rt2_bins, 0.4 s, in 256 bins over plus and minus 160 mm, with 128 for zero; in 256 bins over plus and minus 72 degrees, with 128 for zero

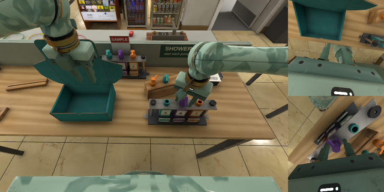R 401 -160 947, 1 1 -100, 50 87 2, 44. L 417 192 1060, 0 0 -100, -9 -100 0, 36. Base. Head 0 55. Camera 142 0 1353, 57 0 -82, 0 -100 0

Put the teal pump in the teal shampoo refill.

0 127 128 171 128 128 128 152 128 128 128 128 128 128 172 128 128 128 128 128
